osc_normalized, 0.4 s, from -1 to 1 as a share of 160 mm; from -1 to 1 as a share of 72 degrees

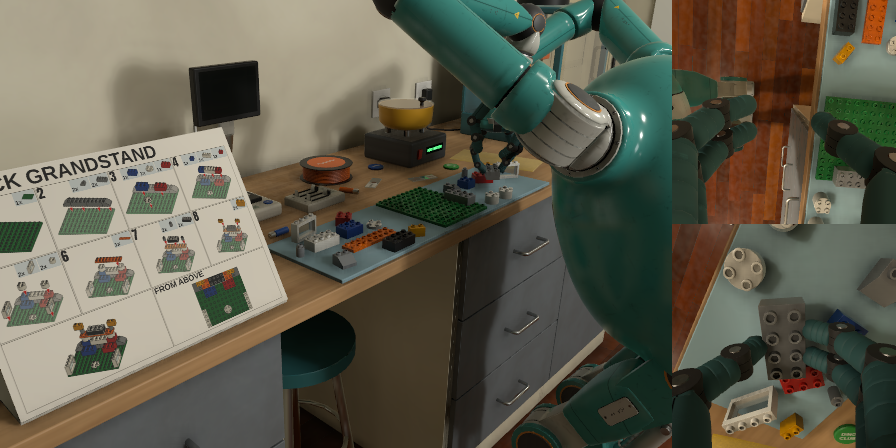R 418 -169 67, 0 -1 -100, 82 58 0, 25, tips 0 -21 145, 12 21 146, -12 21 146. L 272 93 188, 0 31 -95, 100 4 2, 41, tips 0 30 146, 12 -29 147, -12 -29 147. Base. Camera -320 1129 494, 65 -67 -37, -72 -70 0

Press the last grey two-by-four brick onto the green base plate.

[0.207, 0.460, 0.074, 0.001, 0.006, 0.396, 0.83, 0.000, 0.000, 0.000, 0.000, 0.000, 0.000, 0.000, 0.000, 0.000, 0.000, 0.000, 0.000, 0.000, 0.000, 0.000, 0.34, 0.000, 0.000, 0.000, 0.000, 0.000, 0.000, 0.000, 0.000, 0.000, 0.000, 0.000, 0.000]
